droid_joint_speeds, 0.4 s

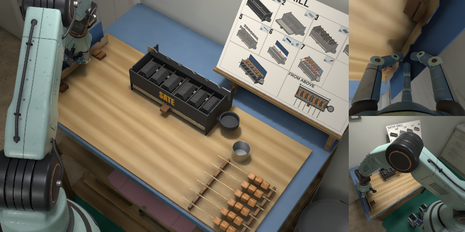R joints -32 49 85 21 32 -74, 471 381 71, 1 30 -95, 4 95 30, 19, tips 0 -17 146, 15 9 147, -15 8 147. Torso joints 282. Base. Camera -260 -525 1242, 49 34 -80, 58 -82 0

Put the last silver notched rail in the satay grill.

[0.00, 0.10, -0.04, 0.04, -0.05, -0.05, 0.93, 0.000, 0.009, 0.001, -0.011, -0.007, -0.001, 0.012, -0.005, 0.000, 0.000, 0.000, 0.000, 0.000]
